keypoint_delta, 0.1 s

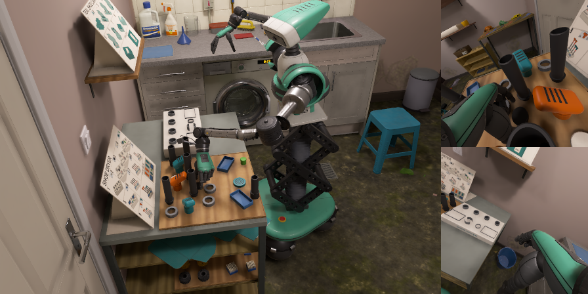R -24 758 1990, 1 98 -20, -100 -1 -10, 96, tips 15 -12 123, 21 106 124, 4 106 125, -13 107 122, -28 104 102. L -160 1081 1244, -24 97 -9, -33 0 94, 38, tips 15 -11 124, 16 -83 125, 6 -44 75, -10 -40 66, -21 -39 60. Base. Camera 1118, -3 58 81, 100 6 0

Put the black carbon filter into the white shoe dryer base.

R500500500 L498514501503501495498501506t500496500i500504500m500500500r500500501l501500500 B500500500
